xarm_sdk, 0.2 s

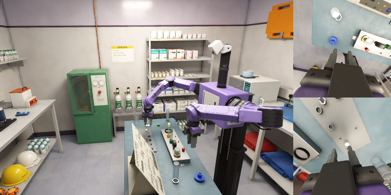R 527 -283 89, -1 0 -100, 86 -50 -1, 36. L 401 260 214, 0 0 -100, 0 -100 0, 32. Base. Camera 850 1047 792, -22 -92 -32, -97 23 -1
right.set_servo_cartesian([526.9, -283.3, 89.5, -179.4, 0.1, 59.7])
right.set_gripper_position(329)
left.set_servo_cartesian([400.9, 259.6, 213.8, -179.7, 0.1, 0.2])
left.set_gripper_position(292)
base.move(0.0, 0.0, 0.0)

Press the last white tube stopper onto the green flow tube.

right.set_servo_cartesian([538.5, -299.7, 60.1, -180.1, -0.1, 67.8])
left.set_servo_cartesian([401.0, 259.8, 213.5, -179.7, 0.2, 0.2])
